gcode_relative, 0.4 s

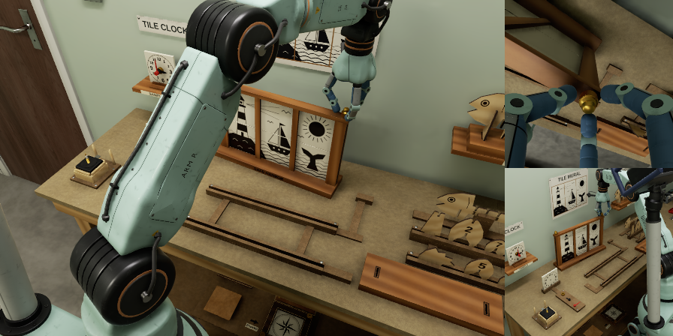R 532 -208 263, 1 1 -100, -5 -100 -1, 29, tips 0 -23 146, 19 11 146, -20 11 147. Base. Camera -248 -314 754, 68 31 -66, 40 -91 -1

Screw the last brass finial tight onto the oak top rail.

G91 G1 X0.0 Y0.0 Z0.1 A-0.4 B-0.4 C44.9 S29.4
